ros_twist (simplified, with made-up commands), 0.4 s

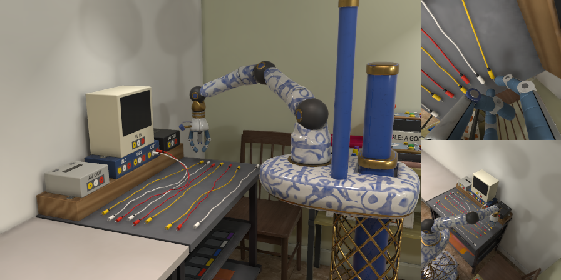R 596 -223 67, -2 1 -100, 45 -89 -1, 26, tips 0 29 102, 15 8 146, -15 9 146. Base. Camera -211 1549 608, 38 -89 -25, -92 -39 -2

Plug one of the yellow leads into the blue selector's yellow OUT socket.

twist: {linear: {x: -0.006, y: -0.005, z: -0.001}, angular: {x: 0.17, y: 0.06, z: -0.66}}
gripper: {position: 0.026}
thumb: {thumb_x: 0.000, thumb_y: 0.000, thumb_z: 0.000}
index: {index_x: 0.000, index_y: 0.000, index_z: 0.000}
middle: {middle_x: 0.000, middle_y: 0.000, middle_z: 0.000}
cmd_vel: {linear: {x: 0.000, y: 0.000}, angular: {z: 0.000}}
